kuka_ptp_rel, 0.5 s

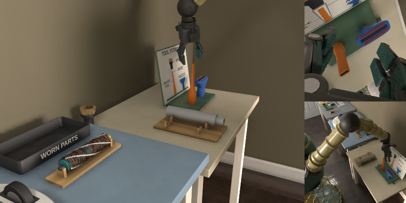R joints 144 21 4 102 131 51 79, 737 -418 974, -2 -29 -96, -80 -57 19, 70. Torso joints 596. Camera 421 852 1230, 35 -87 -34, -93 -37 -1

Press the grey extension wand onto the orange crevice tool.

PTP_REL {A1 0.55, A2 2.69, A3 4.87, A4 0.23, A5 -2.79, A6 3.21, A7 -17.73}
